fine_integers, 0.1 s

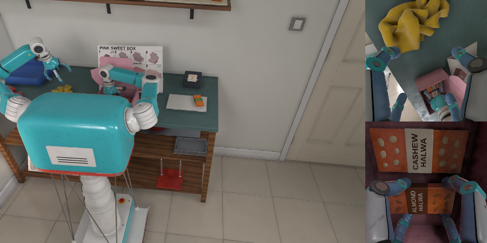R 479 9 23, 0 -1 -100, -68 73 -1, 67, tips 0 -40 122, 40 0 123, 0 40 123, -40 0 123. L 452 279 214, 31 -16 -94, 85 48 21, 104, tips 0 58 123, 59 0 123, 0 -59 123, -59 0 123. Base. Camera -837 -474 983, 77 3 -63, 6 -100 3
47857,892,2292,11527,-29211,201,6653,0,-3960,12243,3958,0,12282,0,4033,12267,-4020,0,12254,45243,27927,21422,14401,23837,419,10363,0,5845,12336,5860,0,12317,0,-5857,12318,-5860,0,12317,0,0,0

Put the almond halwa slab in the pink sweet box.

47811,104,2044,11530,-29241,189,5175,0,-1196,11215,-20,0,10540,0,54,10527,-32,0,10498,45229,27941,21414,14398,23829,430,10402,0,5861,12333,5903,0,12354,0,-5903,12353,-5903,0,12353,-1,0,-5
